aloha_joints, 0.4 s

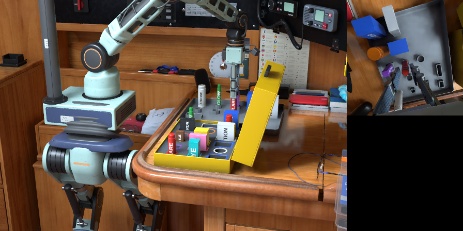R joints -82 -43 -126 97 -39 61 58, 280 -447 100, 0 0 -100, -100 0 0, 33. Torso joints 284. Base. Camera -1704 -760 720, 91 26 -34, 27 -96 -1
[-1.430, -0.752, -2.205, 1.689, -0.682, 1.063, 1.014, 0.24, 0.284, 0.000, 0.000, 0.000]

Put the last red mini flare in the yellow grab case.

[-1.430, -0.752, -2.205, 1.688, -0.682, 1.064, 1.013, 0.12, 0.284, 0.000, 0.000, 0.000]
